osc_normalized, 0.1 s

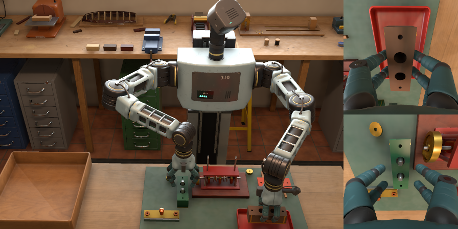R 462 -132 951, 1 0 -100, 0 100 0, 54, tips 19 -35 131, 19 35 131, -19 35 131, -19 -35 131. L 614 157 953, 0 0 -100, 100 -2 0, 34, tips 19 24 130, 19 -26 131, -19 -26 131, -19 25 130. Base. Camera 1526 -147 2026, -81 -2 -59, -2 100 0

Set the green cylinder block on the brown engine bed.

[-0.002, 0.000, -0.040, 0.006, 0.008, 0.000, 0.03, 0.000, 0.000, 0.000, 0.000, 0.000, 0.000, 0.000, 0.000, 0.000, 0.000, 0.000, 0.000, 0.000, 0.003, -0.035, 0.000, 0.000, 0.000, 0.65, 0.000, 0.000, 0.000, 0.000, 0.000, 0.000, 0.000, 0.000, 0.000, 0.000, 0.000, 0.000, 0.000, 0.000, 0.000]
